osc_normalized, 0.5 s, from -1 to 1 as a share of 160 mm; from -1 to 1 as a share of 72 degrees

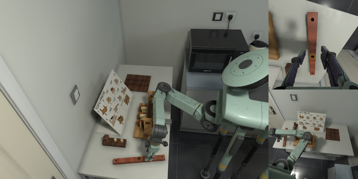R 561 268 77, 24 10 -97, -38 93 0, 48. Base. Camera 368 864 1227, 28 -67 -69, -94 -32 -7

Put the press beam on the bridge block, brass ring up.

[0.036, -0.004, -0.291, 0.000, 0.000, -0.007, 0.20, 0.000, 0.000, 0.000]
